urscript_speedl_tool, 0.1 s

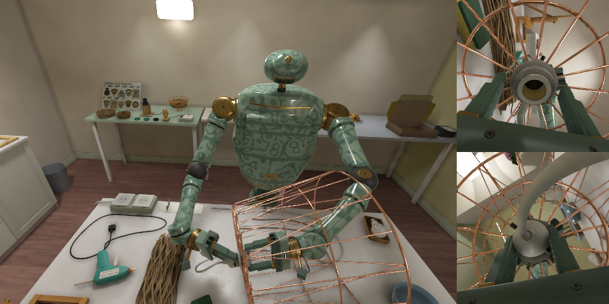R 38 630 414, 88 1 -47, 12 96 24, 38. L 89 624 416, -98 15 -14, -19 -95 26, 68. Base. Camera 794, 2 51 86, 100 -3 0

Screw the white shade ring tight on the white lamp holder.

speedl(in_tool([0.000, 0.000, 0.000, 0.00, 0.00, 0.00]), a=5) # right
rq_move(255) # right
speedl(in_tool([0.003, 0.007, 0.008, 0.07, -0.03, 1.69]), a=5) # left
rq_move(153) # left
set_base([0.000, 0.000, 0.00])
